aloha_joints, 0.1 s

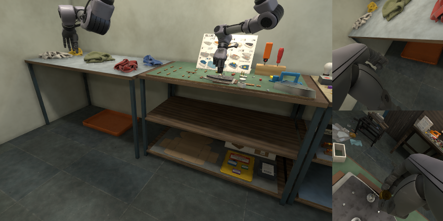R joints -24 37 107 66 -98 -120, 182 -375 863, 0 0 -100, -64 77 0, 17, tips 15 32 124, 22 63 126, 5 64 125, -12 42 56, -28 39 51. L joints 21 21 80 23 -65 -4, 593 425 985, 0 0 -100, -100 0 0, 96, tips 15 12 123, 26 -105 124, 5 -106 125, -16 -106 122, -40 -102 103. Torso joints 611. Base. Camera -694 491 1141, 80 -43 -43, -47 -88 1
[0.370, 0.370, 1.399, 0.394, -1.136, -0.068, 1.00, 0.015, 0.012, 0.123, 0.026, -0.105, 0.124, 0.005, -0.106, 0.125, -0.016, -0.106, 0.122, -0.040, -0.102, 0.103, -0.415, 0.646, 1.864, 1.153, -1.719, -2.091, 0.18, 0.015, 0.032, 0.124, 0.022, 0.063, 0.126, 0.005, 0.064, 0.125, -0.012, 0.042, 0.056, -0.028, 0.039, 0.051, 0.611, 0.000, 0.000, 0.000]

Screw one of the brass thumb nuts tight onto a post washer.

[0.372, 0.371, 1.398, 0.394, -1.136, -0.068, 1.00, 0.015, 0.012, 0.123, 0.026, -0.105, 0.124, 0.005, -0.106, 0.125, -0.016, -0.106, 0.122, -0.040, -0.102, 0.103, -0.440, 0.671, 1.855, 1.169, -1.690, -2.116, 0.02, 0.017, 0.045, 0.120, 0.021, 0.055, 0.123, 0.005, 0.058, 0.122, -0.012, 0.042, 0.056, -0.027, 0.039, 0.051, 0.611, 0.000, 0.000, 0.000]
